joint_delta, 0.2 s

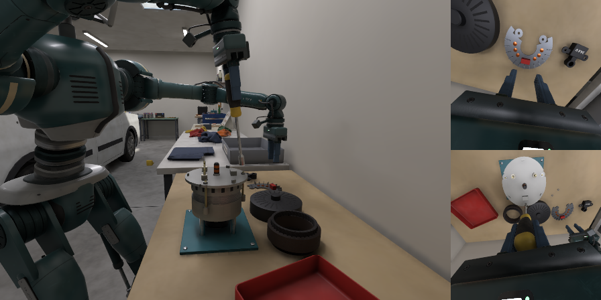R joints 107 12 -83 80 -80 95 -139, 482 17 355, 12 10 -99, -49 87 3, 29. L joints 86 43 -95 64 -89 82 -132, 574 339 134, 0 0 -100, -46 89 0, 38. Torso joints 403. Base. Camera 595 -518 327, -24 95 -19, 97 24 0

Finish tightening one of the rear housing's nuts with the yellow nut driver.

R489504500512489494420471
